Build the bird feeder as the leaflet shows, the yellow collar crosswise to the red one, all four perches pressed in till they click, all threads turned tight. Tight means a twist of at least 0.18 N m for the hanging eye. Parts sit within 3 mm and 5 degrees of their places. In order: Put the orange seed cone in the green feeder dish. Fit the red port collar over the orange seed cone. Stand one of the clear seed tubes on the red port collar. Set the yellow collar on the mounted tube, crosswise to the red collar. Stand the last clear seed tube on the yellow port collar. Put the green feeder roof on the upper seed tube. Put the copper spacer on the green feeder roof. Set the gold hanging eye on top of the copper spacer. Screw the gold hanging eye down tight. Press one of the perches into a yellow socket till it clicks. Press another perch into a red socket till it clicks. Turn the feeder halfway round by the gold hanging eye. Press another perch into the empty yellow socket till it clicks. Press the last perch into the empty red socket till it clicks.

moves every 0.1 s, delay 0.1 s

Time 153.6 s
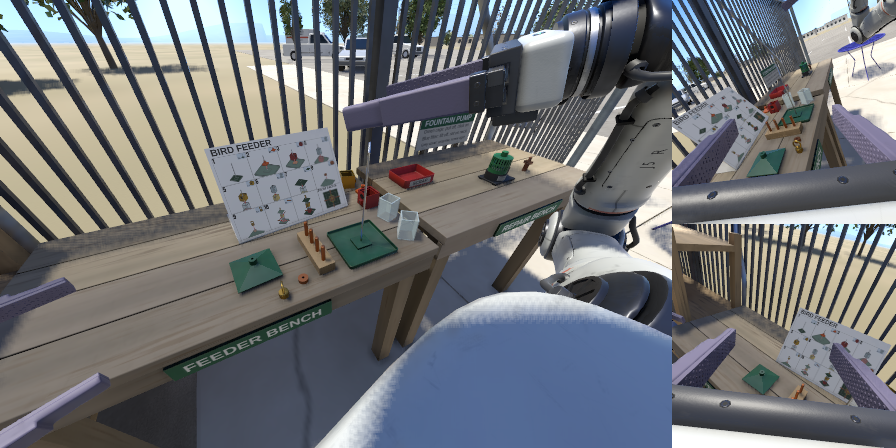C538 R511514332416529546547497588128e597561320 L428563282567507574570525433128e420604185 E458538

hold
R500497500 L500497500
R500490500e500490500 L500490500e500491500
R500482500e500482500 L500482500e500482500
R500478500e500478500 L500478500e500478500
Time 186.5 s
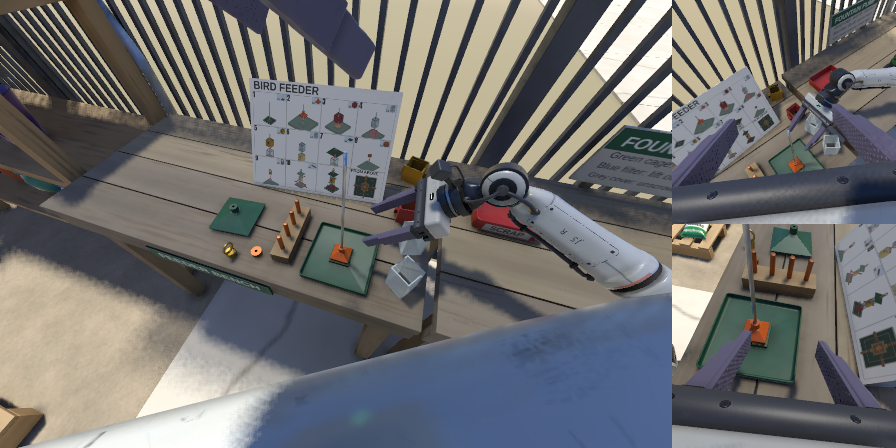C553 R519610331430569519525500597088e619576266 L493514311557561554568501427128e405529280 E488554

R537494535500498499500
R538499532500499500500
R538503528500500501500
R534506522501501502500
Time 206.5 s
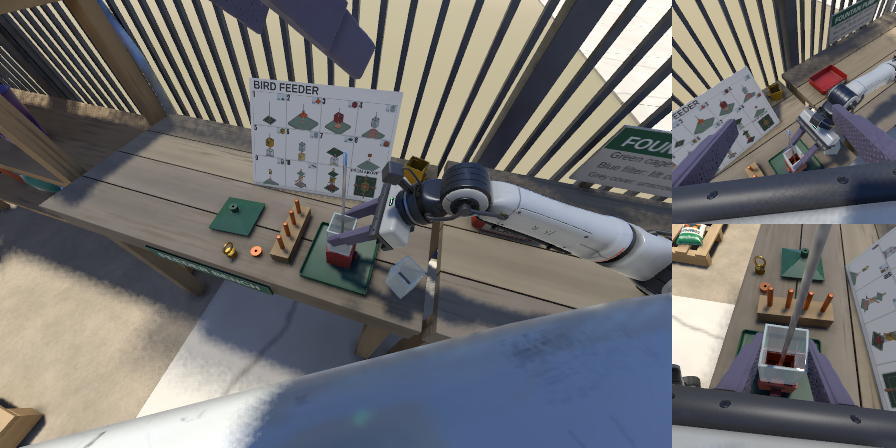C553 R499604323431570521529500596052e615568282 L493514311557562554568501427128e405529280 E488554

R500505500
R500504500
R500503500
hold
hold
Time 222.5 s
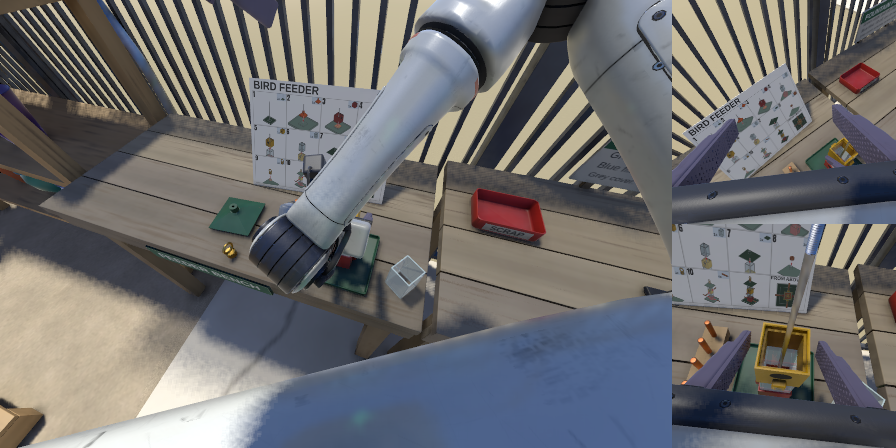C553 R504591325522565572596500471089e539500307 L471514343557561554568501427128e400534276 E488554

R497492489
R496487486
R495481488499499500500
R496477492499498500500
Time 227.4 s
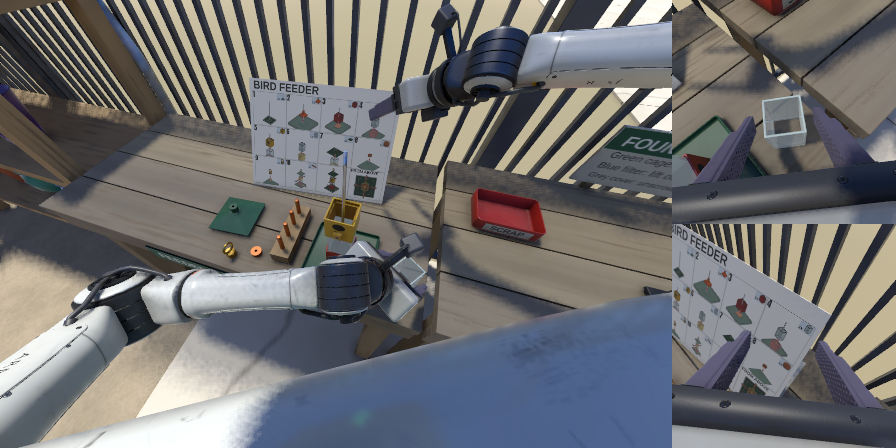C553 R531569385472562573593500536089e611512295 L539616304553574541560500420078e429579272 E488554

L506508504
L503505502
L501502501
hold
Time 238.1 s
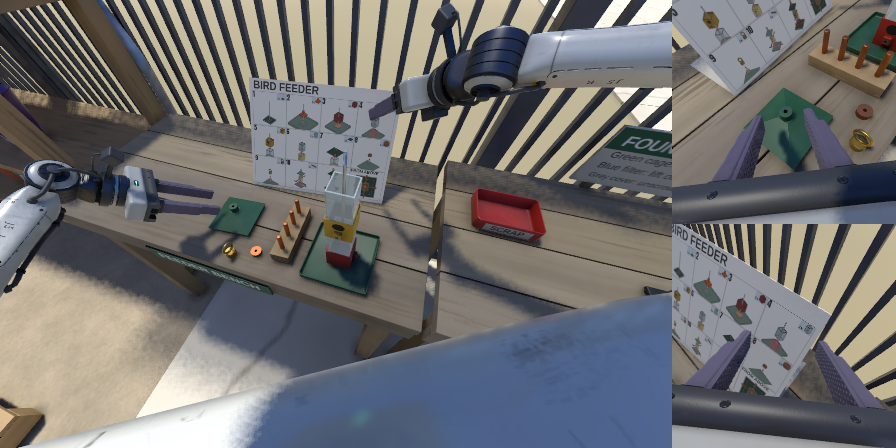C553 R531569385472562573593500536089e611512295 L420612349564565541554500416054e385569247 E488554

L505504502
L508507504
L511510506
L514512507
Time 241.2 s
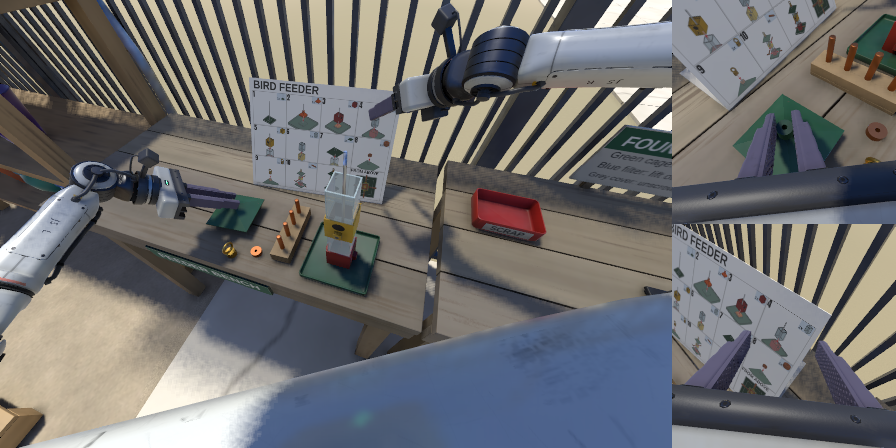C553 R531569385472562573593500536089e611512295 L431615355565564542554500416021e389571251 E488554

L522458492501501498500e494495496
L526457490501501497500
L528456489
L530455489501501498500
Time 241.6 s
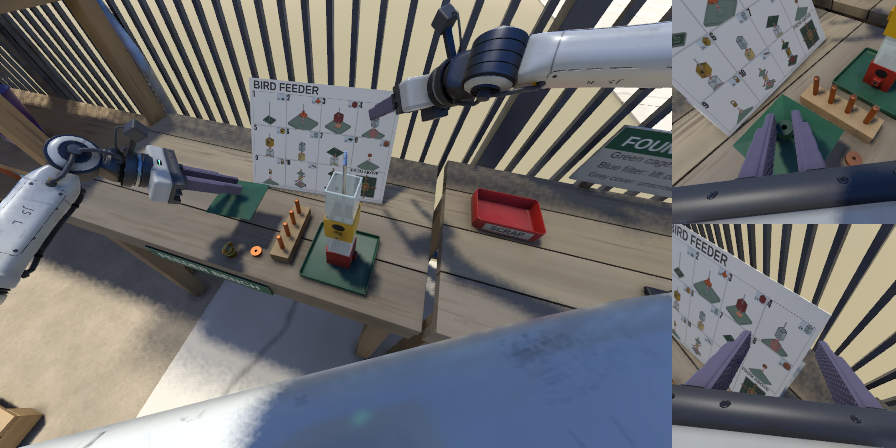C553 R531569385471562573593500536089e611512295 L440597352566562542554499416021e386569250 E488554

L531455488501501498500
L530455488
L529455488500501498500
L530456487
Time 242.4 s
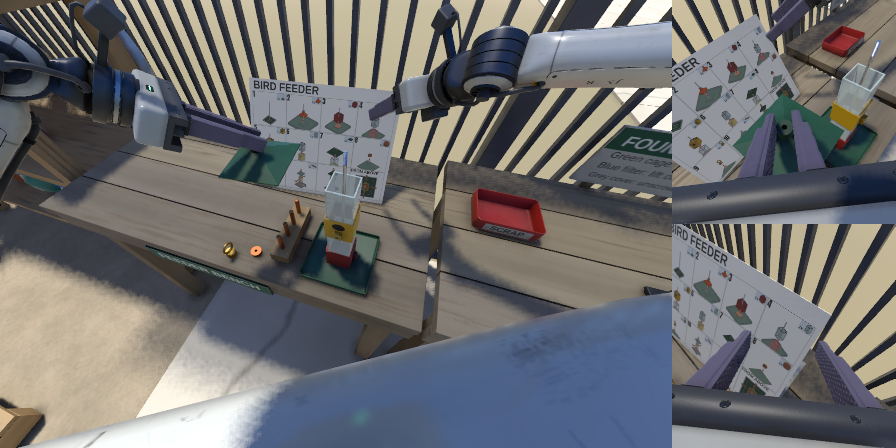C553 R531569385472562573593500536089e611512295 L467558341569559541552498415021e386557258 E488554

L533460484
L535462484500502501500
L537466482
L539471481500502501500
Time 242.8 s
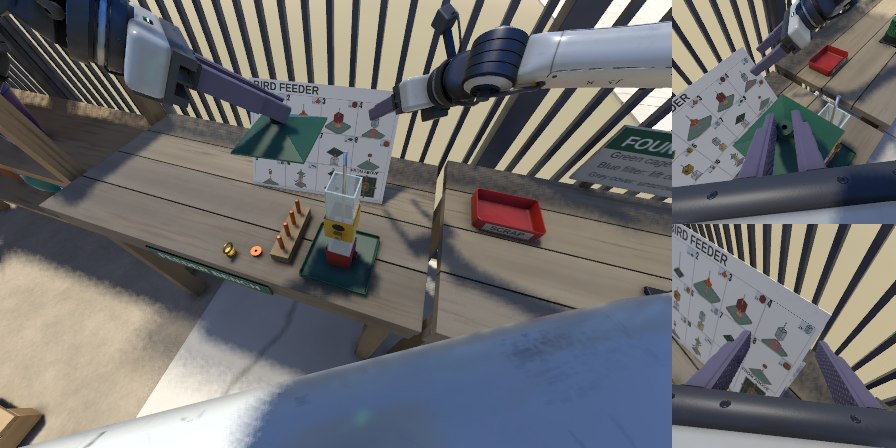C553 R531569385472562573593500536089e611512295 L481541335569560539550499414021e392547268 E488554

L539480480499502502500
L537489481499502502500
L531500484500502502500
L523509488
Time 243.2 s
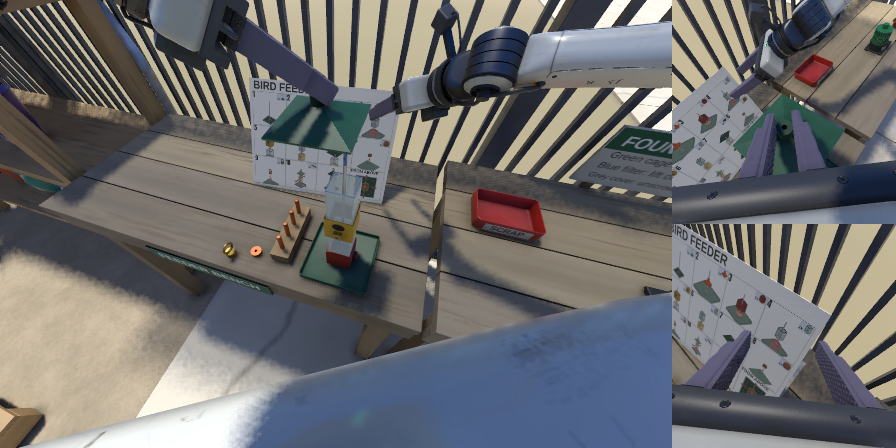C553 R531569385472562573593500536089e611512295 L498532326568563537548499412021e400538277 E488554

L514513493
L507514496
L502511499500500500500
L500508500
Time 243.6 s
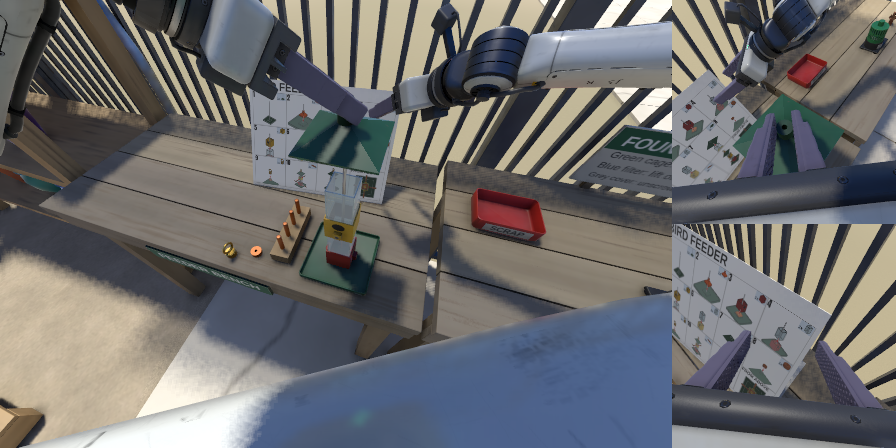C553 R531569385472562573593500536089e611512295 L506537323568563536547500412021e403540278 E488554

hold
hold
hold
L499501500500500501500
L499503501
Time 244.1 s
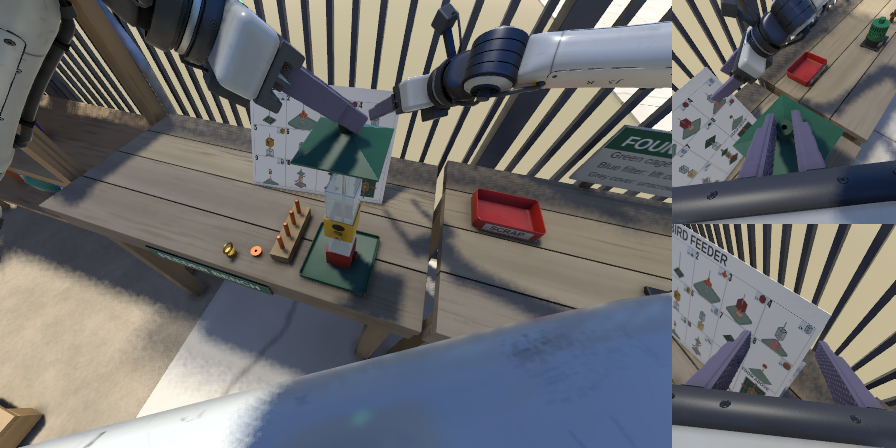C553 R531569385472562573593500536089e611512295 L506539323568564536547500412021e403541278 E488554

L500504501
L500504500
L500504500
L500504500
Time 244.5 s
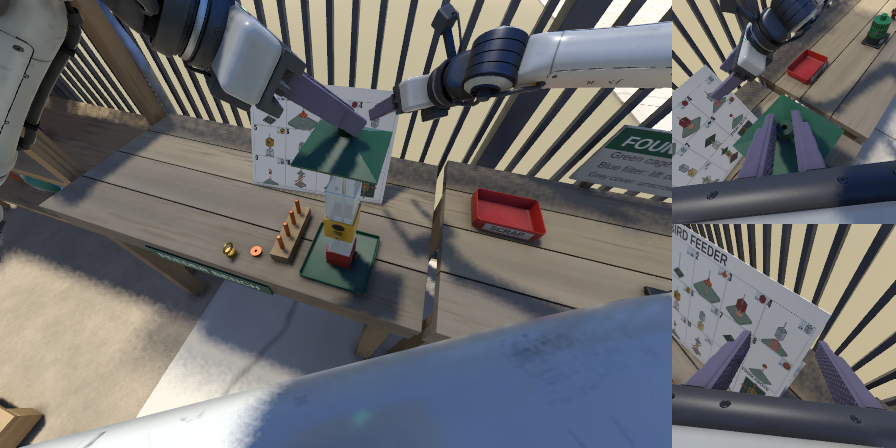C553 R531569385472562573593500536089e611512295 L506541323567564536547500412021e403541278 E488554

L500504500
L500504500
L500504499
L500504499
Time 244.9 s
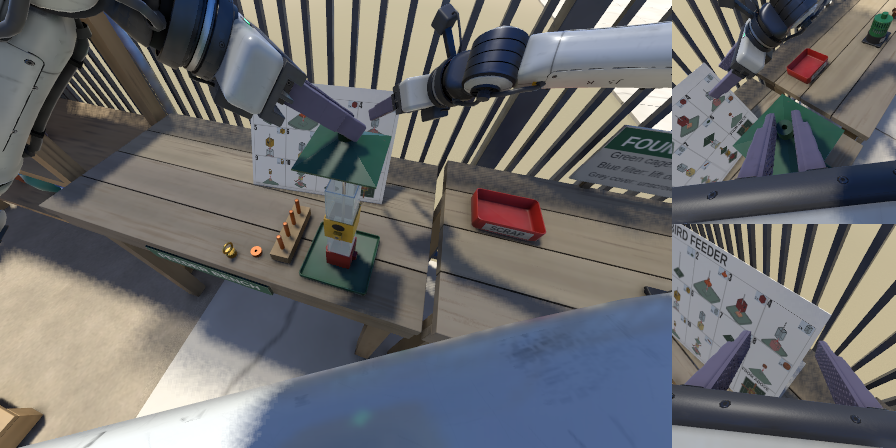C553 R531569385472562573593500536089e611512295 L506542323568564536547500412021e403543277 E488554

L500503500
hold
hold
hold
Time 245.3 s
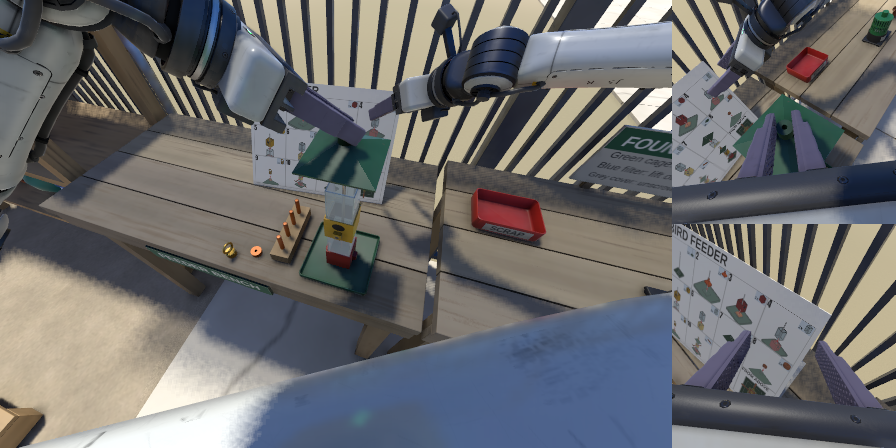C553 R531569385472562573593500536089e611512295 L506544323568564536547500412021e402544277 E488554

L500505500
L500510500
L500515500
L499519499
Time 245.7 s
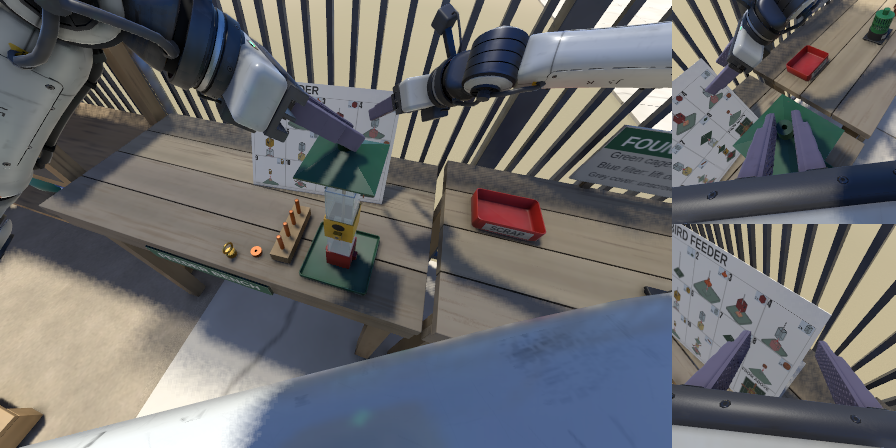C553 R531569385471562573593500536089e611512295 L506546323567564536547500412021e402545276 E488554

L499521499
L500520500
L500516500
L499510500
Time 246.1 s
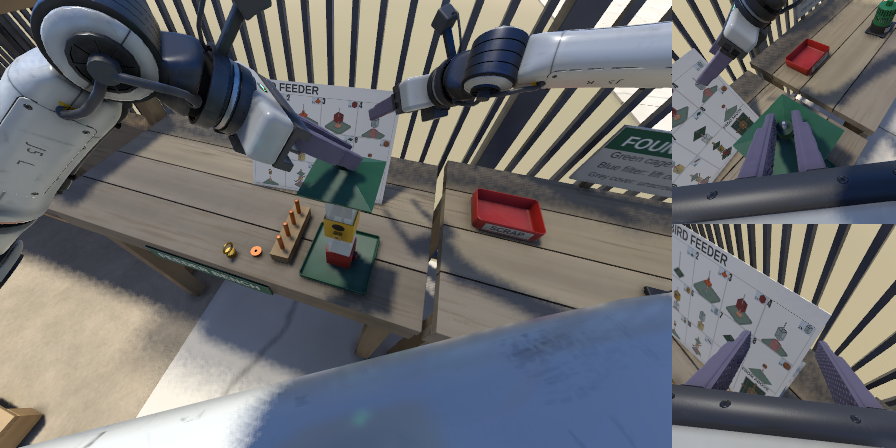C553 R531569385471562573593500536089e611512295 L506555323568564536547500412021e401550274 E488554

L499505500
L499503500
hold
hold
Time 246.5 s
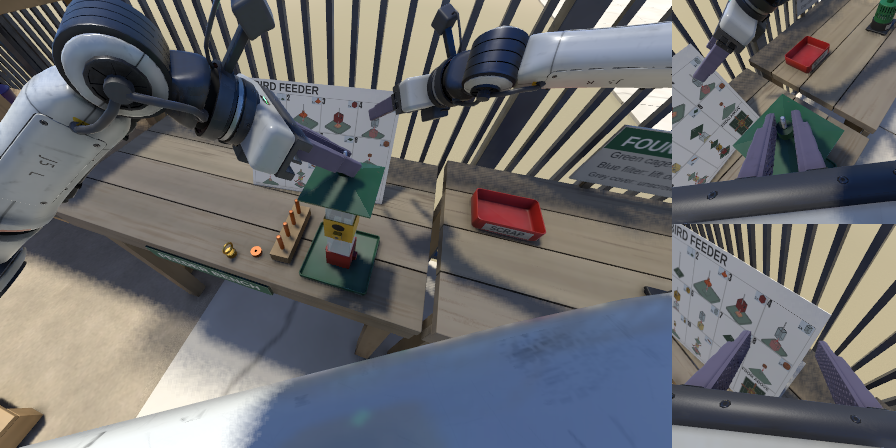C553 R531569385471562573593500536089e611512295 L505558323568564536547500412021e400552273 E488554

hold
L499500500500500500533
hold
hold
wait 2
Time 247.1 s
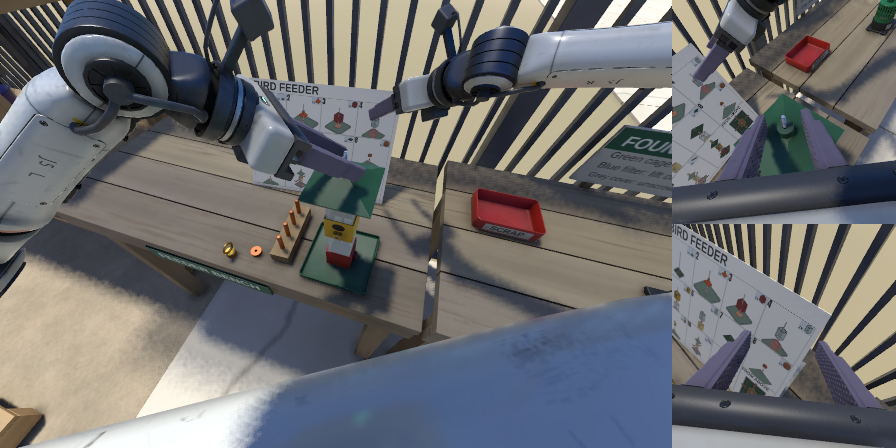C553 R531569385472562573593500536089e611512295 L505558323568564536547500412054e400552273 E488554

L501500500
hold
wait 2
L498498499
L495495497
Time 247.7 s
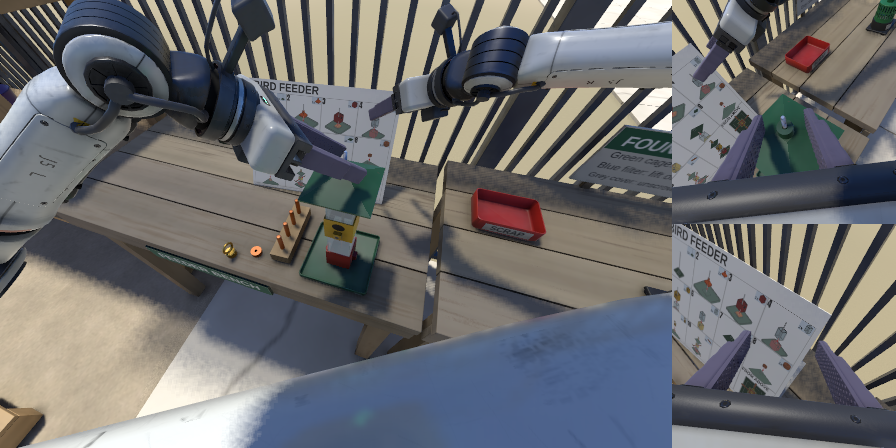C553 R531569385472562573593500536089e611512295 L505558323568564536547500412054e400552273 E488554

L490492495
L485490492500500500488
L478491490
L472494488501499500500
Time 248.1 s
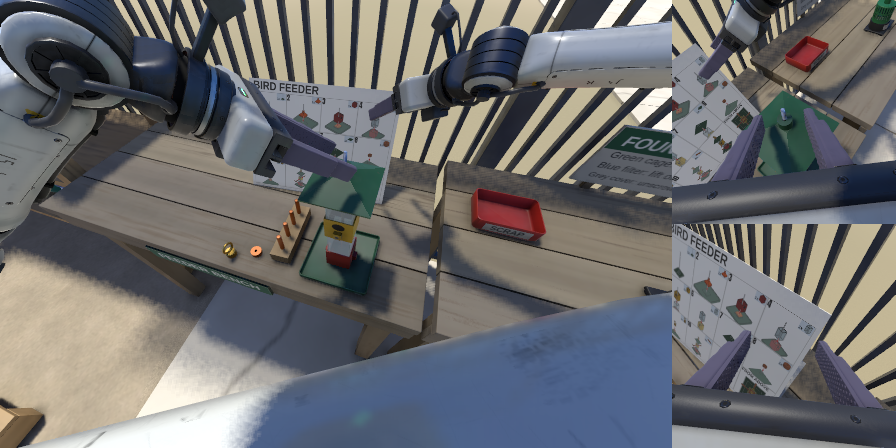C553 R531569385471562573593500536089e611512295 L500554320568564536547500412054e397551271 E488554

L466502489501496500500
L462509490501494499500
L459517492500491500500
L457524495499488501500
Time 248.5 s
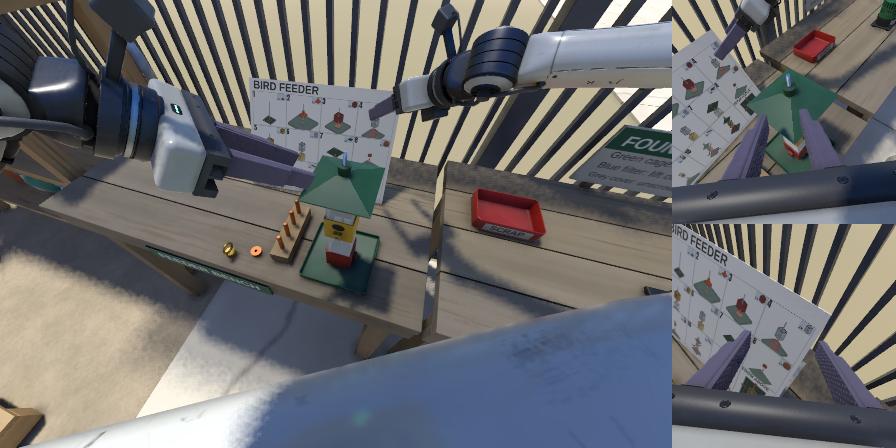C553 R531569385471562573593500536089e611512295 L487555316566563541552502415042e385553260 E488554

L459529499498486501500
L462533501497485501500
L465538502496485502500
L469542503496485502500
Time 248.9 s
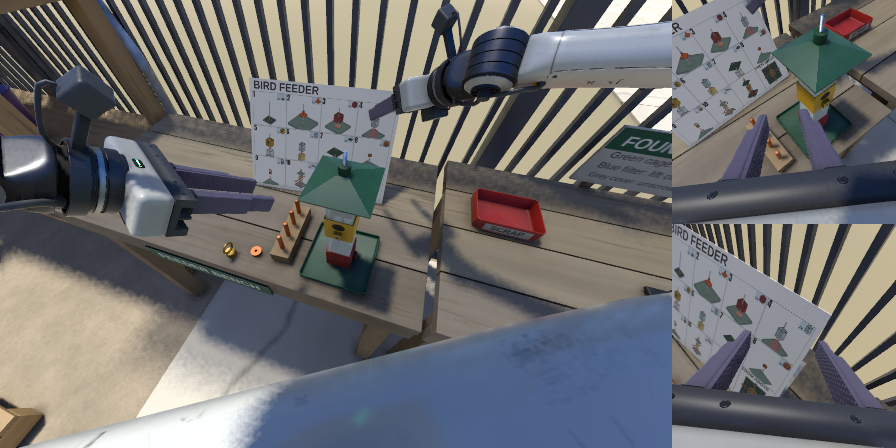C553 R531569385471562573593500536089e611512295 L469567315556565552568500427042e375556241 E488554

L473545503496485502500
L475547503496485503500
L477548503497486503500
L479548502497487503500
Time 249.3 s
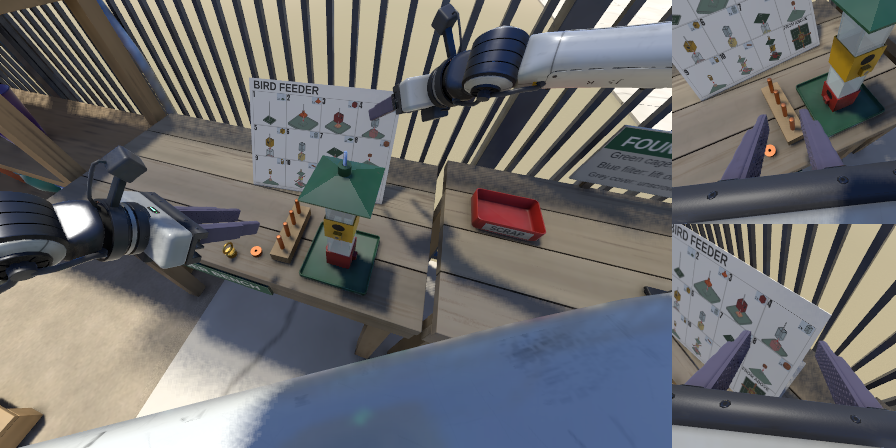C553 R531569385471562573593500536089e611512295 L455589316539570560584499446042e373559230 E488554

L482548501497487502500
L484546501497488502500
L487540502497490502500
L490532501497492502500
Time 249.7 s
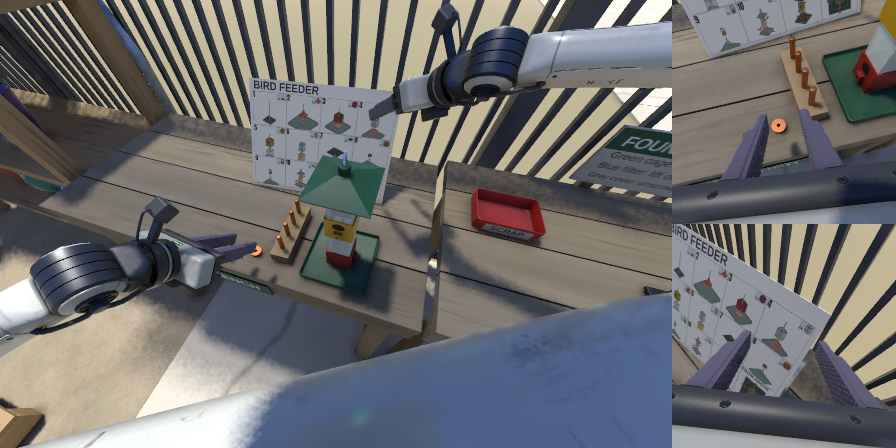C553 R531569385471562573593500536089e611512295 L448608316527573562592499461042e375566224 E488554

L493522500498495501500
L496514500499497501500
L498507500
hold
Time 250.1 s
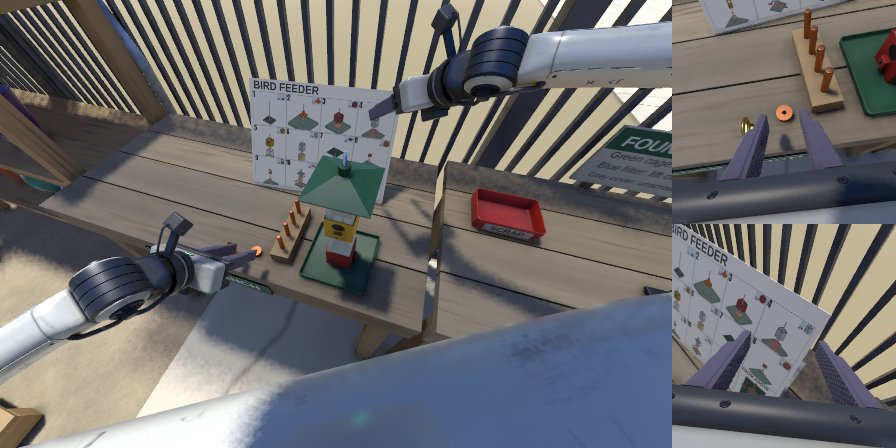C553 R531569385472562573593500536089e611512295 L445619317520576562595500469042e377571223 E488554

hold
hold
L500501502
L501505505
L503509508
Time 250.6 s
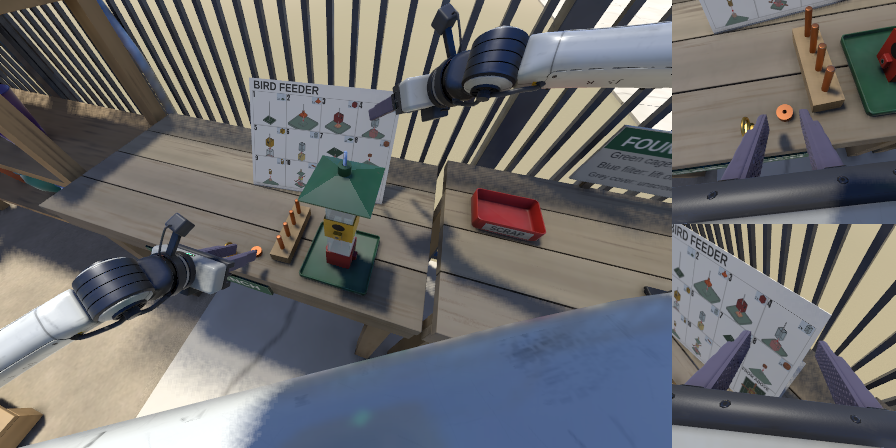C553 R531569385472562573593500536089e611512295 L445619317520576562595500469042e377571223 E488554

L503512510
L504515512
L504517513
L504515512
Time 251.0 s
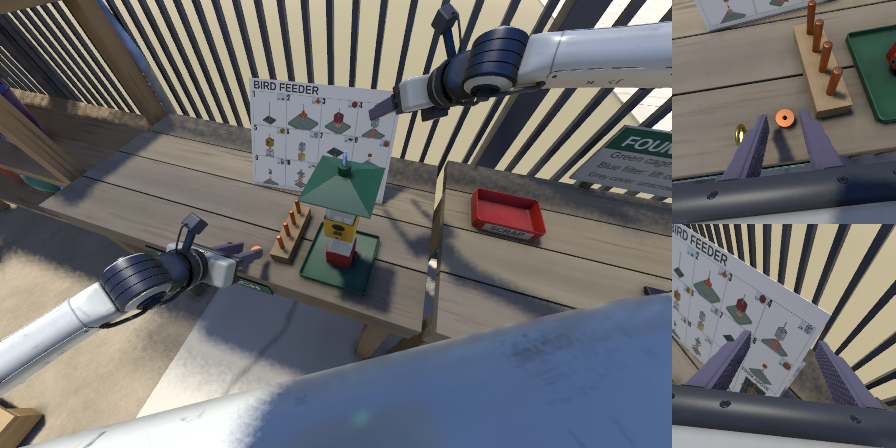C553 R531569385472562573593500536089e611512295 L447625322520576562595500469042e380575225 E488554

L503512510
L502508507
L502505504
hold
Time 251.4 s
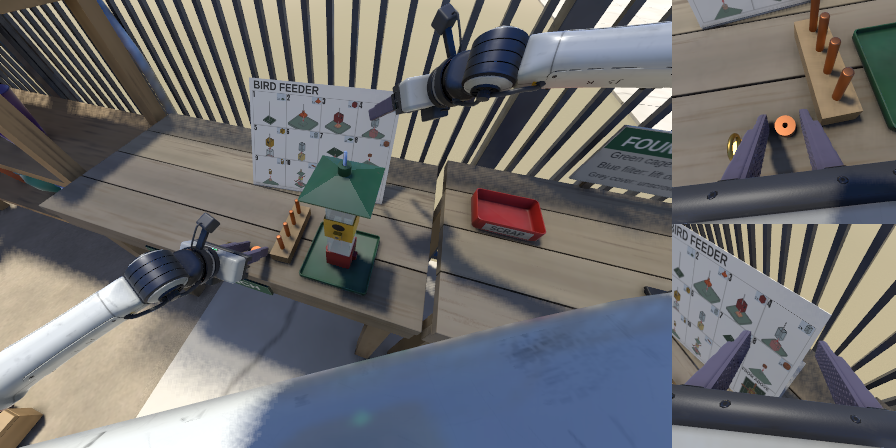C553 R531569385472562573593500536089e611512295 L448630326520576562595500469042e383578228 E488554

hold
L499500500500500500460
L499500500500500500460
L500500500500500500460
L500500500500500500464
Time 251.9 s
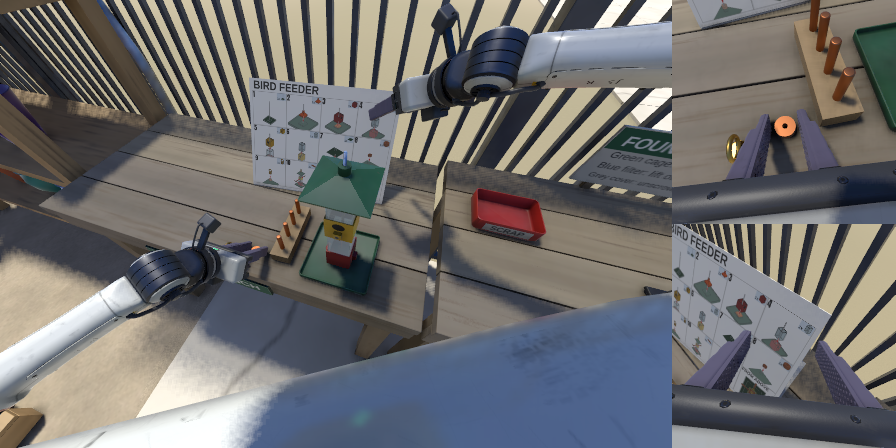C553 R531569385472562573593500536089e611512295 L448630326520576562595500469027e384579228 E488554

hold
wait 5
L500496500
L500491500
L501483500
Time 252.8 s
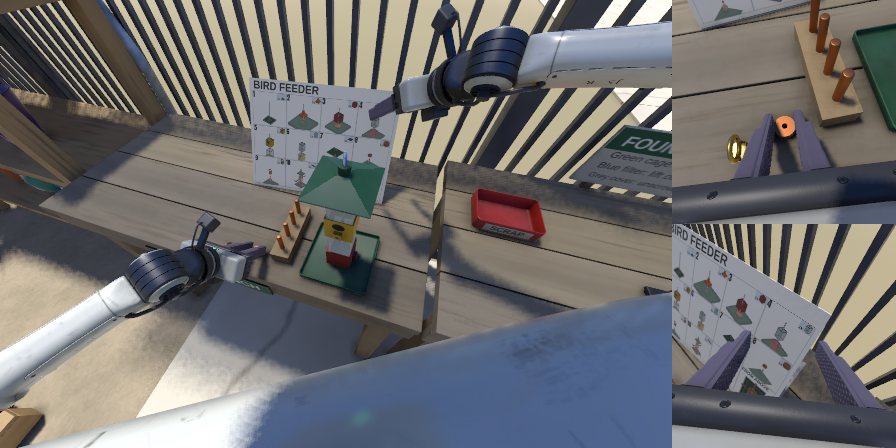C553 R531569385472562573593500536089e611512295 L448629326520576562595500469027e384578228 E488554

L502475499501500500500
L504465499501501500500e494488509
L508458498501502500500
L511452497501504501500
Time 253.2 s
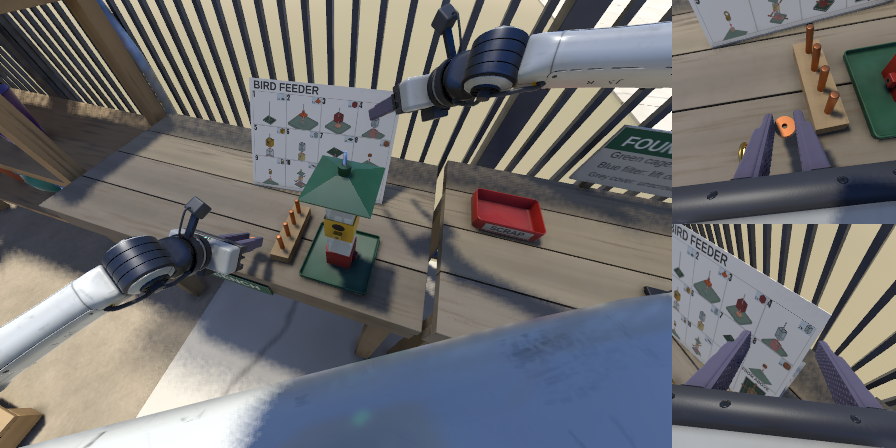C553 R531569385472562573593500536089e611512295 L449616326521575563595500468027e382575230 E488554

L514449496501505501500
L517448495500506501500
L520449495500506500500
L522450494500506500500
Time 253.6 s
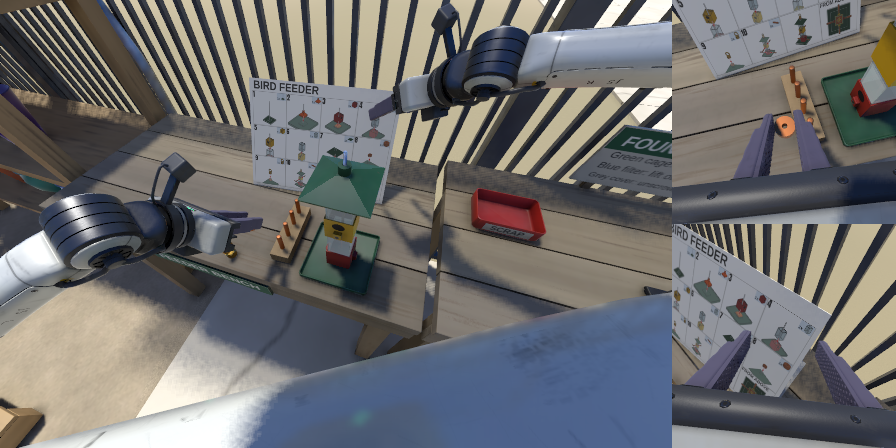C553 R531569385472562573593500536089e611512295 L455597324524575562593502462027e381570239 E488554

L524450494500507501500
L527451494500508501500
L530453494499508501500
L532456493499507500500
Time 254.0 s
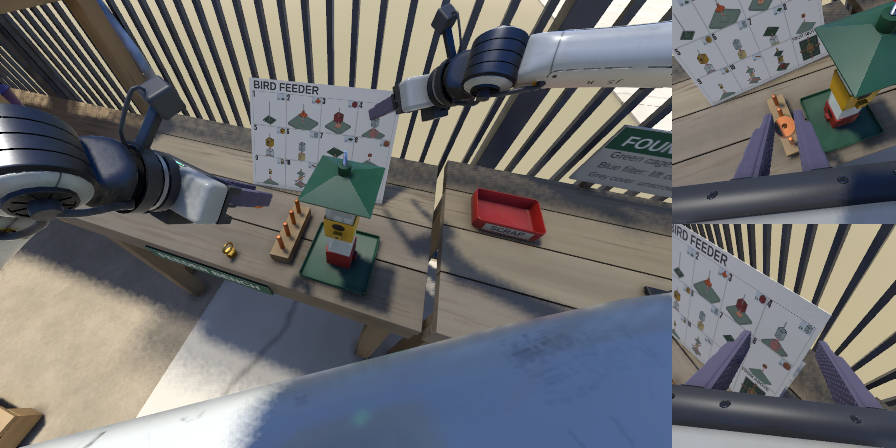C553 R531569385472562573593500536089e611512295 L467572321530575559587503451027e386562255 E488554

L535457493499507500500
L538460492499508500500
L540464492499507499500
L539472493499506498500e525471523
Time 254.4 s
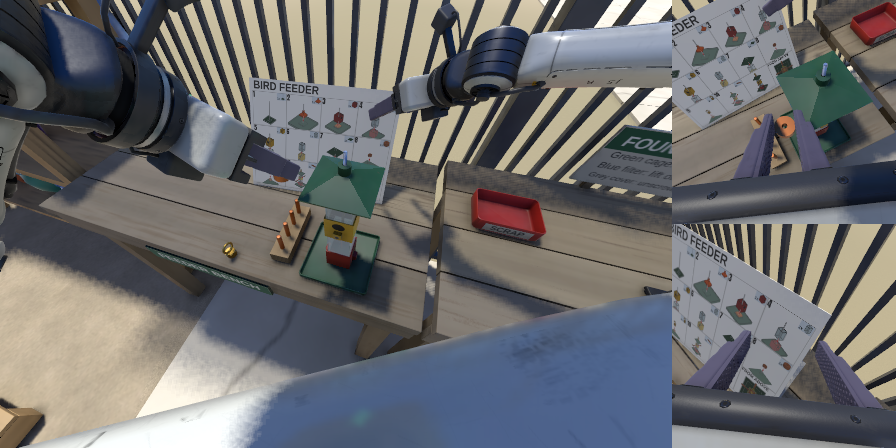C553 R531569385472562573593500536089e611512295 L480556318535576554582503443027e398550272 E488554

L537479496499505498500e520470517
L530486500500504498500e517479512
L522493502e514490508
L513498503
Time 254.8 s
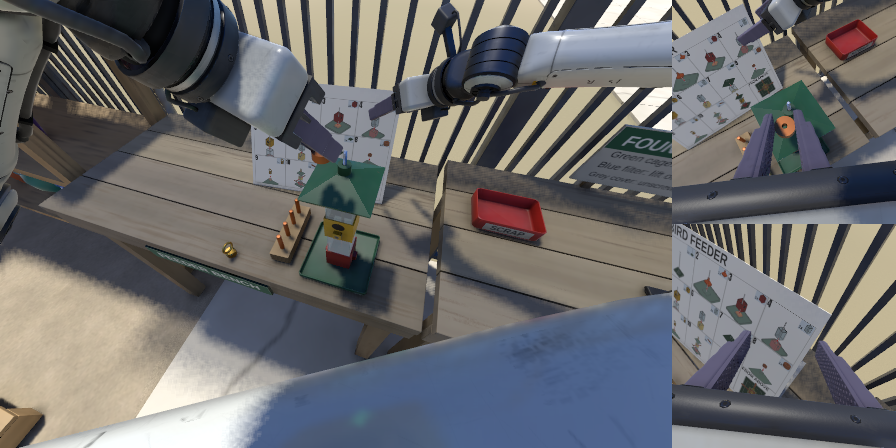C553 R531569385472562573593500536089e611512295 L497546317541576550577500437027e408538281 E488554

L507501503
hold
hold
hold
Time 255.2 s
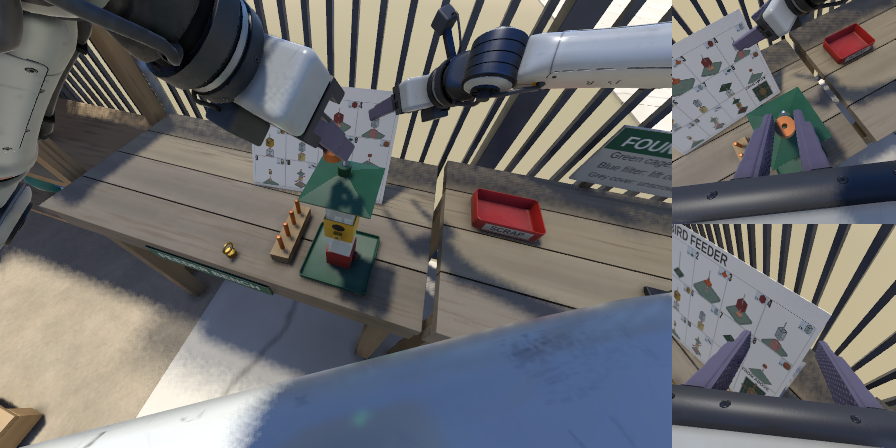C553 R531569385472562573593500536089e611512295 L500546318541576551577500437027e410538282 E488554

L502500503
L504500506
L507501509
L509502511
L508501510
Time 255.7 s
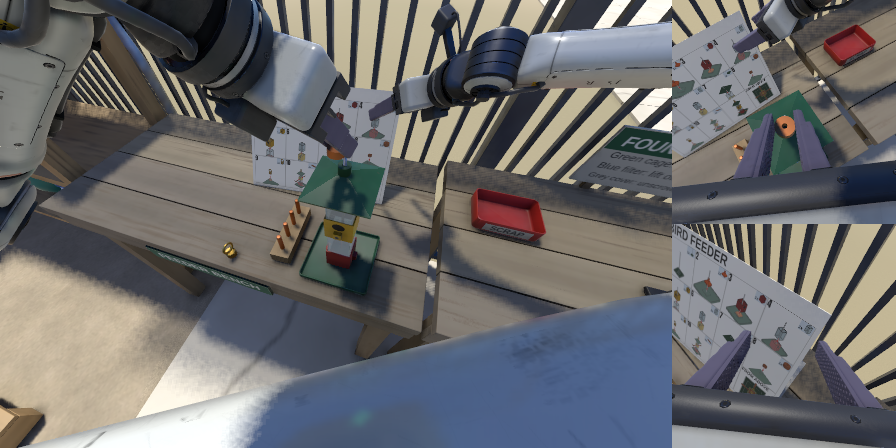C553 R531569385472562573593500536089e611512295 L502547320541576550577500436027e412538283 E488554

L506501507
hold
L501500501
hold
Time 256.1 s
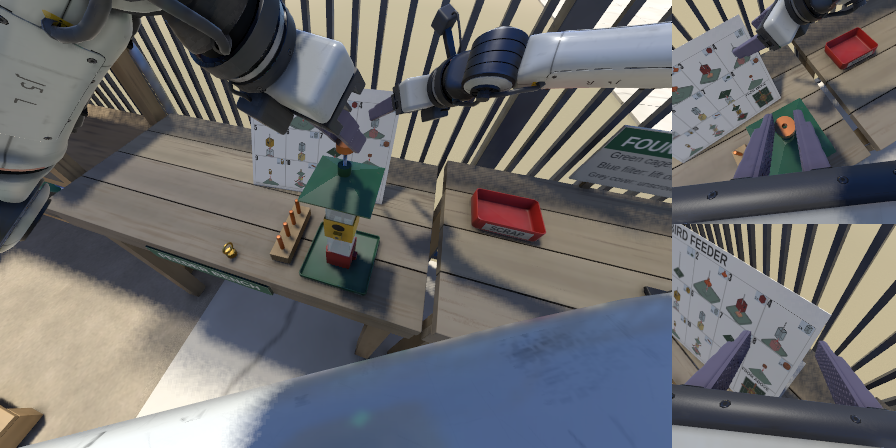C553 R531569385472562573593500536089e611512295 L504547323541576550577500436027e414538284 E488554

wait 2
L500502500
L500504500
L500505500
L499505500
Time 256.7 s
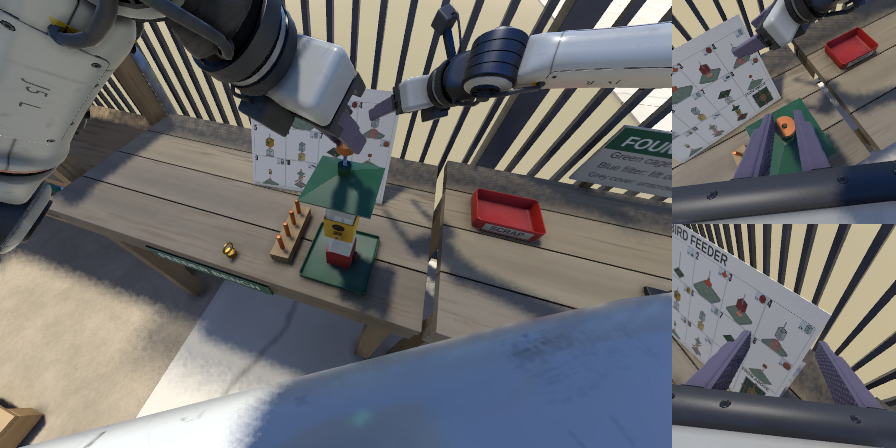C553 R531569385471562573593500536089e611512295 L504548323541576551577500436027e414538284 E488554

L499505500
L500505500
L501506500
L501506500
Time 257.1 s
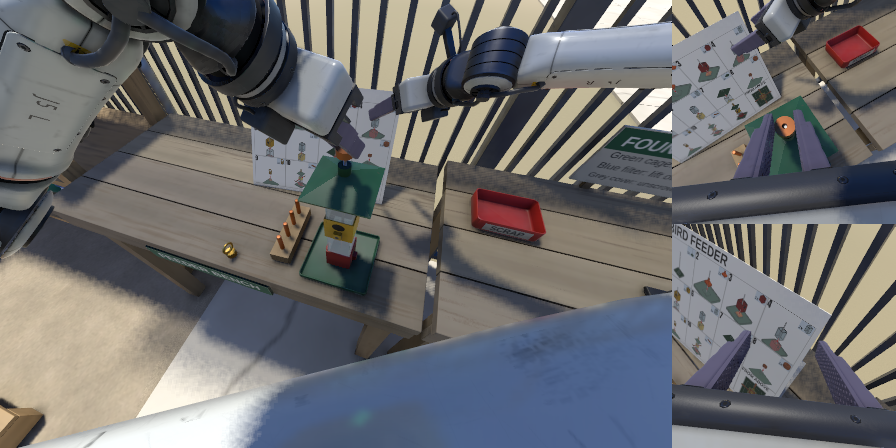C553 R531569385472562573593500536089e611512295 L504550323541576551577500437027e413540283 E488554

L500505500
L500504500
L500505500
L500505500
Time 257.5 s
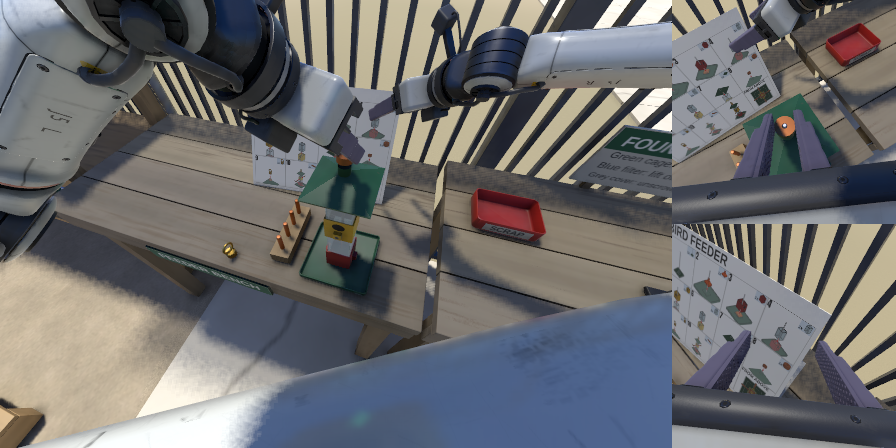C553 R531569385472562573593500536089e611512295 L504552323541576551577500436027e413541283 E488554

L500505500
L500505500
hold
hold
